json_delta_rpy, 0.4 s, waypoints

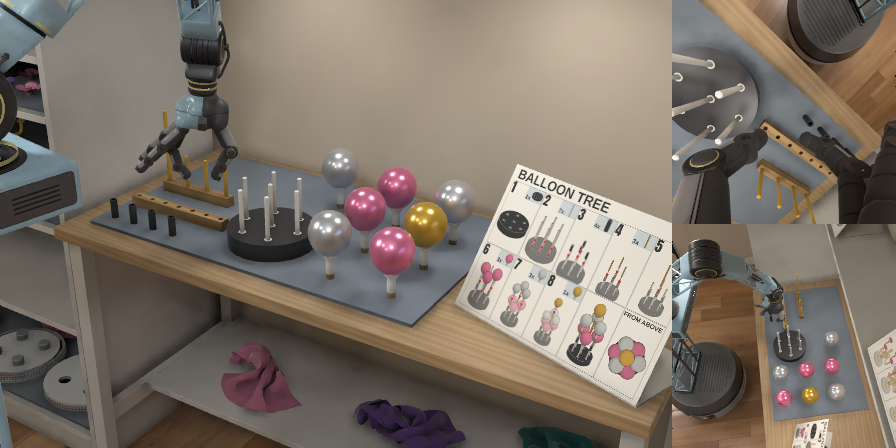R 608 121 176, -6 5 -100, -73 68 8, 42, tips 0 -34 176, 30 125 157, 0 31 178, -30 124 157. Camera -535 -1323 910, 67 61 -43, 68 -74 0

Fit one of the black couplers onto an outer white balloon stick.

{"arm": {"position": {"x": -37.1, "y": 67.6, "z": -78.2}, "rotation": {"roll": 0.1, "pitch": -0.3, "yaw": 2.6}, "thumb": {"thumb_x": 0.0, "thumb_y": 0.6, "thumb_z": -0.1}, "index": {"index_x": 0.0, "index_y": 1.1, "index_z": -0.5}, "middle": {"middle_x": 0.0, "middle_y": 0.1, "middle_z": -0.1}, "ring": {"ring_x": 0.0, "ring_y": -0.3, "ring_z": 0.3}}}
